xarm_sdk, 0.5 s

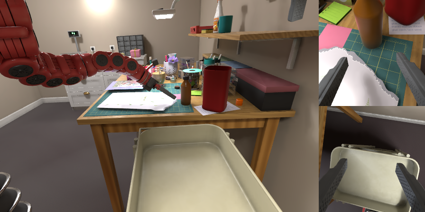R 658 61 1109, 22 25 -94, 10 -97 -23, 80. L 461 548 831, 71 28 -64, 36 -93 0, 80. Camera 445 -191 1100, -4 91 -41, 100 2 -6
right.set_servo_cartesian([658.3, 60.8, 1108.8, -166.3, -13.6, 2.9])
right.set_gripper_position(850)
left.set_servo_cartesian([461.1, 547.6, 831.2, 179.9, -49.9, 21.4])
left.set_gripper_position(850)

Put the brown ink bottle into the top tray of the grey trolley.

right.set_servo_cartesian([658.4, 60.9, 1108.7, -166.2, -13.6, 2.8])
left.set_servo_cartesian([524.8, 570.5, 797.1, 179.8, -49.9, 21.4])
